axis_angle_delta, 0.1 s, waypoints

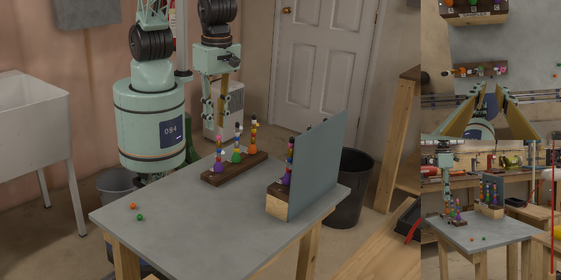R 510 -147 169, 0 0 -100, -20 -98 0, 30. Camera 1332 -1043 682, -62 66 -43, 73 69 1

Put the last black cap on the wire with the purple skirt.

position: -0.3 -0.4 -5.9; rotation: -0.02 -0.02 1.00 8.8
